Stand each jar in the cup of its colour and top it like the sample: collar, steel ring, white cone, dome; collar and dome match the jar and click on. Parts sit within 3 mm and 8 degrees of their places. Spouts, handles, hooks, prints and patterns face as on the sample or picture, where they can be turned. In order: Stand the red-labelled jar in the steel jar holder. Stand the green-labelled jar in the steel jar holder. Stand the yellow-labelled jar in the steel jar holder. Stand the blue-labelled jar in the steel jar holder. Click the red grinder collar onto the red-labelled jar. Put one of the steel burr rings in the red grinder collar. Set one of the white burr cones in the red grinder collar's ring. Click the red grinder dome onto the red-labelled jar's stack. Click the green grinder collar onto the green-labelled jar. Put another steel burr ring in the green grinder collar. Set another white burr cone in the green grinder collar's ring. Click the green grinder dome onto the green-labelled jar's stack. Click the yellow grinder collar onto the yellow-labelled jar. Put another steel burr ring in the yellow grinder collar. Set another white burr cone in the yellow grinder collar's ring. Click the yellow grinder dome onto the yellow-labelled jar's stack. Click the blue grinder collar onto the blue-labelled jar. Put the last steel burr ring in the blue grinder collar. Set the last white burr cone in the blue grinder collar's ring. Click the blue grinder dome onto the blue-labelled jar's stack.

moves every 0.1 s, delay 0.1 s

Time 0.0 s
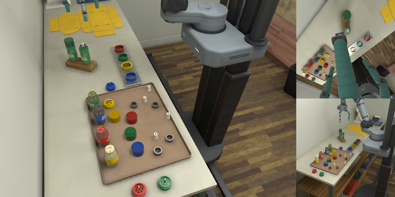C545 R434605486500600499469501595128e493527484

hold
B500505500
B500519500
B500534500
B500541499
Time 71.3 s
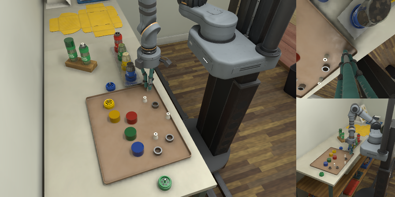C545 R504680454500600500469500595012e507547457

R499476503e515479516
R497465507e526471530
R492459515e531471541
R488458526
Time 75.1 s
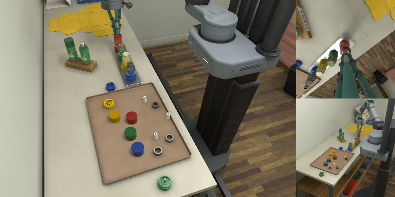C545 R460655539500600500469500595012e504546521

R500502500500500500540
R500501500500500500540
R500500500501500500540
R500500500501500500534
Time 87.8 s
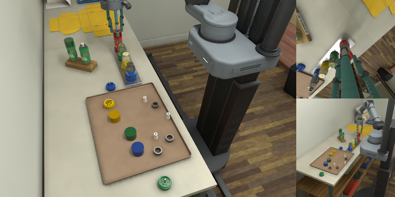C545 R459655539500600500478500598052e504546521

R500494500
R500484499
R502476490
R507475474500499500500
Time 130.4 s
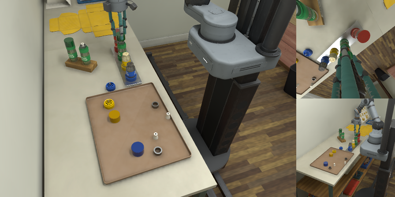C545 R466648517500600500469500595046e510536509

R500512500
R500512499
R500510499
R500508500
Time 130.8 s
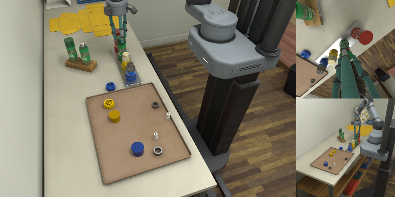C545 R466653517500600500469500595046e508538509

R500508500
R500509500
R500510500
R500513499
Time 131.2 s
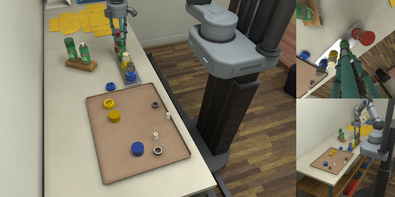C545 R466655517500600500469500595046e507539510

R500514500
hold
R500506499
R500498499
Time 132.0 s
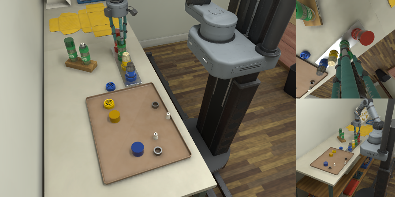C545 R466653517500600500469500595046e508538509

R500500500
hold
hold
hold
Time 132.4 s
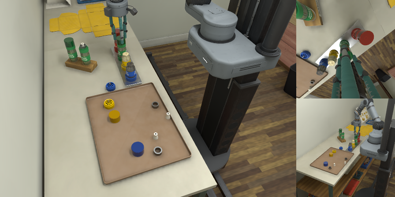C545 R466653517500600500469500595046e508538509

hold
R500502500
R500505500
R500505500
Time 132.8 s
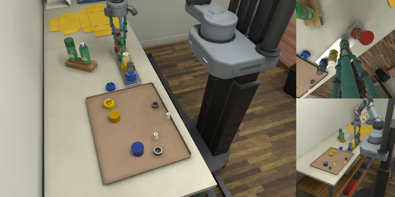C545 R467654517500600500469500595046e508538509

R500504500
R500502500
hold
hold
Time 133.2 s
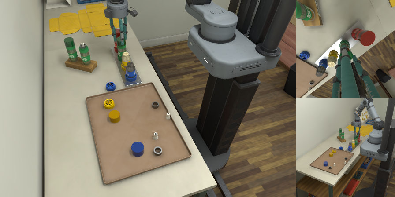C545 R467655517499600500469500595046e507539510

R500501500500500499510
R500501500500500499508
R500501500500500500500
hold
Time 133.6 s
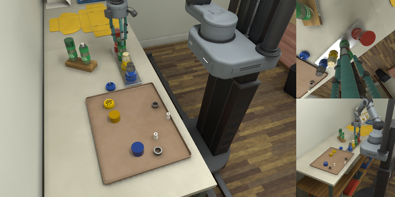C545 R466655517500600500469500595054e507539510

R500494500
R500483499
R499477489
R497478471
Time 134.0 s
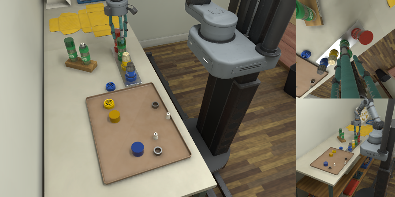C545 R466651517500600500469500595054e509538509

R495487455
R494497447
R494505446
R495508445
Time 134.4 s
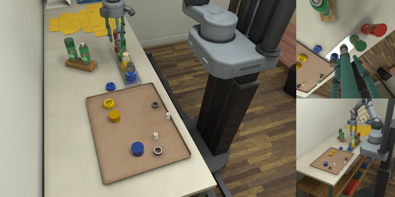C545 R465647497500600500469500595054e509533499

R495510445e489507470
R495512445
R494513446
R494513446
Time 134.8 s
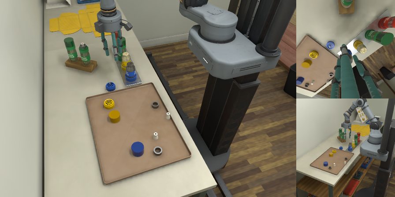C545 R463651474500600501469499595054e504536486

R494514446
R495515447
R495517448
R494519448
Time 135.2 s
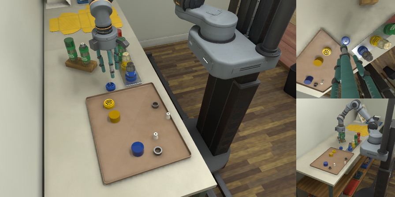C545 R461658451501600501469500595054e498540470

R495522452
R496525457
R497524469
R498520483
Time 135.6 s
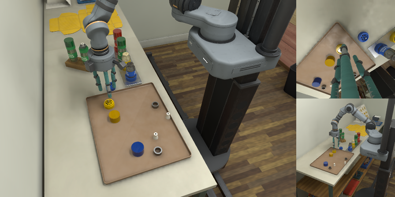C545 R459668431501600501469499595054e492549454

R499513493
R499506498
hold
R500500501
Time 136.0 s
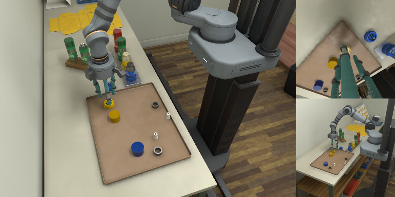C545 R458672427500600500469500595054e490554449

hold
hold
hold
R500504500
R501508501e500507501
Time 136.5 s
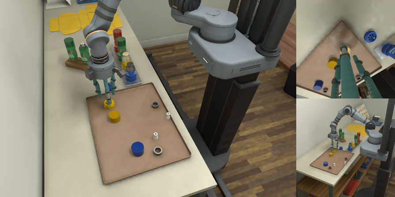C545 R458672428500600500469500595054e490554450

R500513501
R500515501
R500512499
R500508499
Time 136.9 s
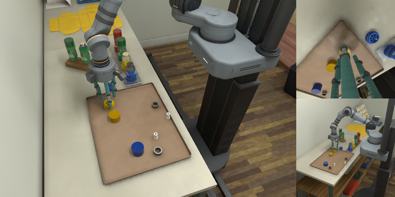C545 R458677428500600500469500595054e489558449

R500504500
hold
hold
hold
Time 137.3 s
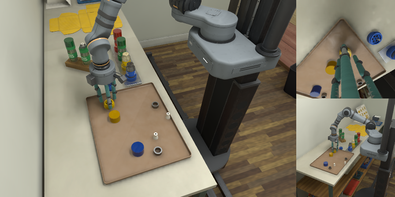C545 R458680428500600500469500595054e488559449

R500500500500500500460
R500500500500500500460
R500500500500500500460
R500500500500500500460
R500500500500500500460
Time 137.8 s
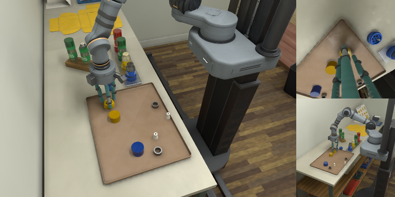C545 R458680428500600500469500595043e488559449

R500500500500500500490
R500499500500500500490
R500492500500500500490
R501484501
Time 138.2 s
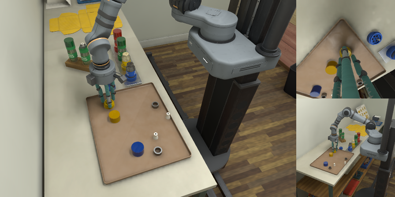C545 R458679428500600500469500595039e488559449

R502474507
R503466515
R506465528
R510468539
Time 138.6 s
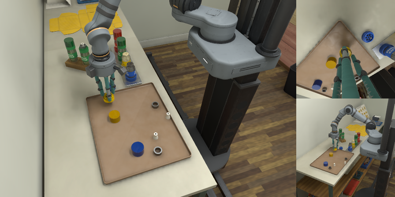C545 R459669431500600500469500595038e492551453

R511473546
R512477549
R512482550
R512484551
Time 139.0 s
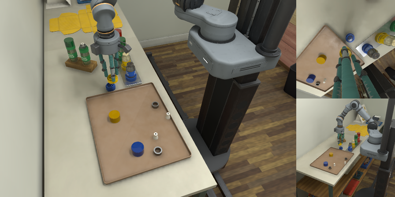C545 R463657450499600499469500595038e500540468

R512486552
R512487552
R512490552
R512493551
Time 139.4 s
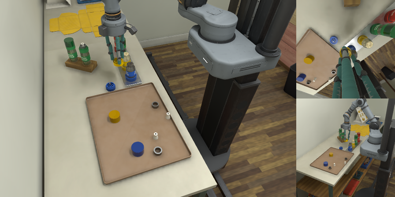C545 R468650472500600499469500595038e507533483

R511499548
R510505543e508503525
R507511528e503507517
R503513514
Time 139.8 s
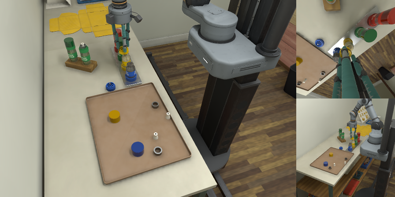C545 R473650493500600500469500595038e513532496

R500509504
R500503500
hold
hold
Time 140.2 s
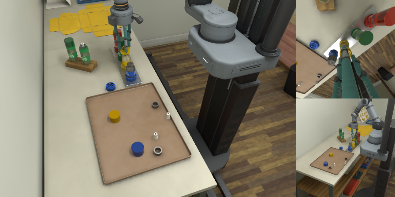C545 R474653496500600500469500595038e512534498

hold
hold
R499504500
R500508500
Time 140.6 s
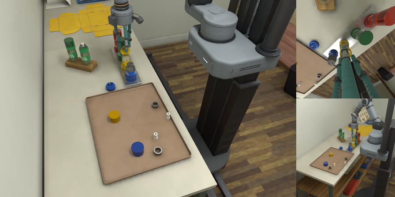C545 R474653496500600500469500595038e512534498

R500509500
R500508500
R500508500
R500507500
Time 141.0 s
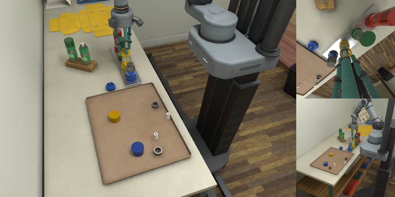C545 R474657496500600500469500595038e510536498

R500508500
R500509499
R500511500
R500514500
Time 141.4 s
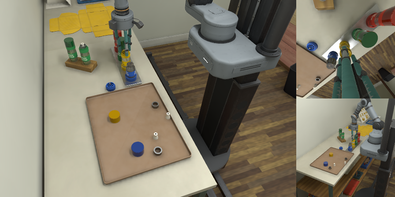C545 R474659496500600500469499595038e508537498

R500516500
R500515500
R500507500
R500499500
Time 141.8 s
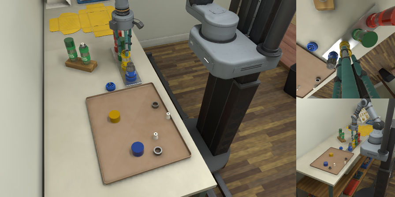C545 R474659496498600501470499595038e508537497

R500495500
R500493500
hold
hold
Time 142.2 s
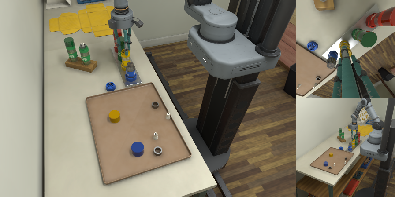C545 R474657496500600500469500595038e509536498

R500499500
hold
hold
hold
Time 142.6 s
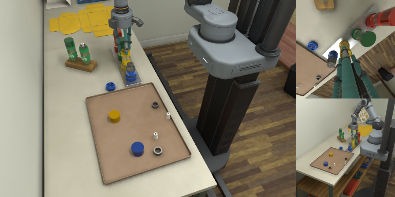C545 R474657496500600500469500595038e509536498

R500503499
R500506499
R500506500
R501504500
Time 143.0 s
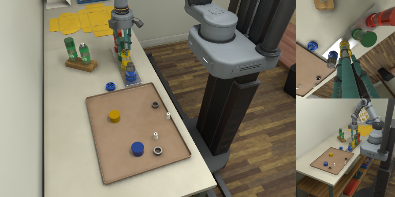C545 R474658496500600500469500595038e508537497

R501502500
hold
R500502500
hold
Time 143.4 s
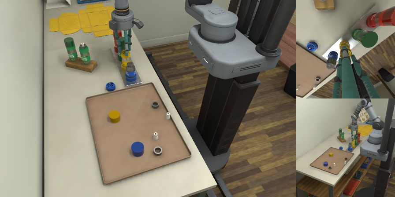C545 R474659496499600500469499595038e508537498

R500502500500500499510
R500502500500500499509
hold
hold
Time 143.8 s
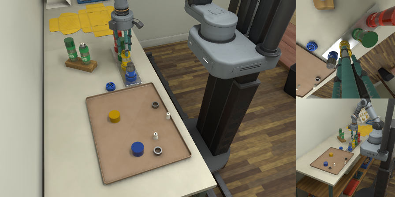C545 R474659496500600500469500595046e508537497

R500498500
R500490500
R501480498
R506472490500499500500
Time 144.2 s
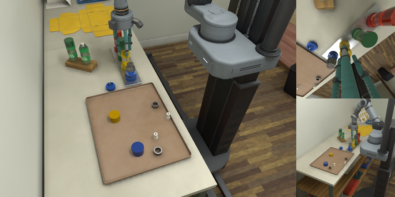C545 R474657496500600500469500595047e509536497

R512471479500498500500
R518482466500497500500
R522496456500497500500
R523507453500497500500
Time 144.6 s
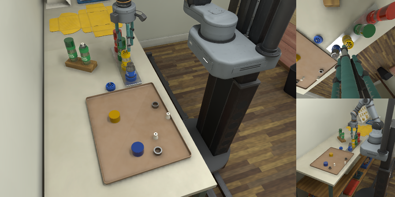C545 R480647485499600500466500594047e519528490

R524512454500497499500
R524515455499497499500
R523516456499497499500e499507473
R523517456499497500500
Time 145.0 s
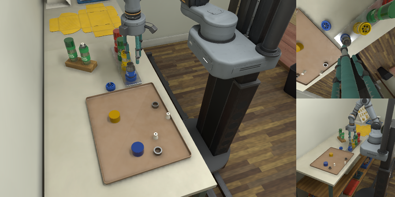C545 R489651468500600501463499593047e519528481

R524519456499497500500
R523520456499497499500
R522521456499497499500
R521523458499497500500
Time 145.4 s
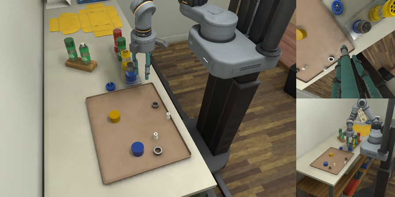C545 R499659449500600501458499591047e518532466

R521525460499497500500
R519527464499497500500
R515528470
R509524482499499499500
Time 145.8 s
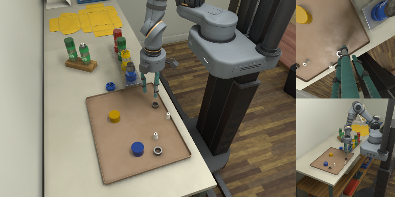C545 R508670432499600501454499589047e519541448

R504517491499499499500
R501509497
hold
hold
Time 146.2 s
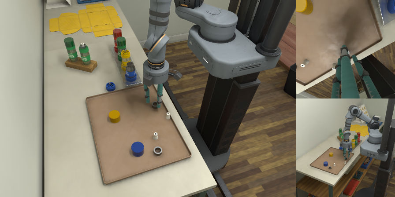C545 R511678427500600501453499588047e518547441

hold
hold
R500504500500500500497
R501508500
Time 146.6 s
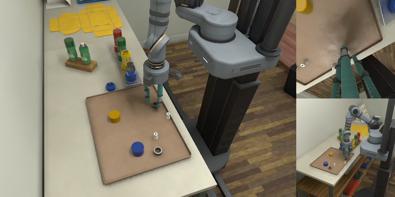C545 R511678427500600500453500588047e518547441

R501509499
R500509500
hold
R500502500
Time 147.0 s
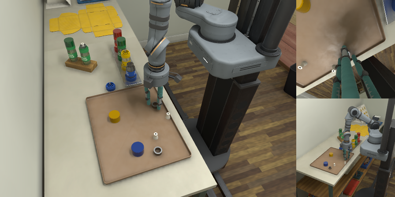C545 R511681427500600500453500588044e518550439

hold
hold
hold
R500500500500500500460
R500500500500500500460
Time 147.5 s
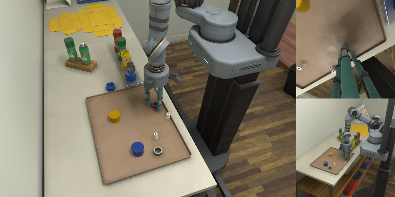C545 R511682427500600500453500588044e518551439

R500500500500500500460
R500500500500500500462
hold
hold
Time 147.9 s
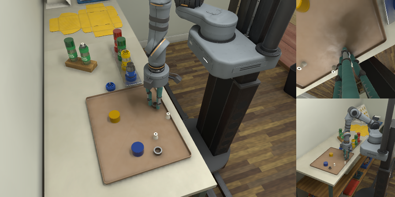C545 R511682427500600500453500588030e518551439

R500499500
R500492500
R499485502
R494478511
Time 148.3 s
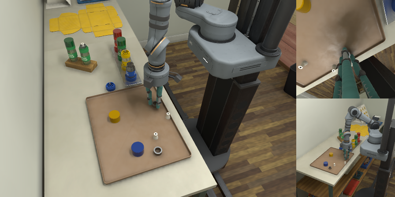C545 R511680427500600500453500588029e518549439

R489475521
R484474530500500500500
R481474537
R479475541e497481542
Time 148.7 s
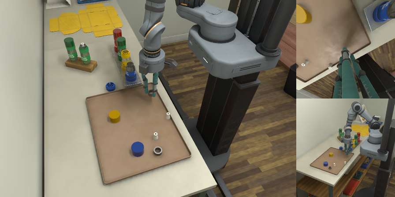C545 R506669436500600500453500588029e517540450

R478477542e501484543
R477479543
R477480542
R477480542
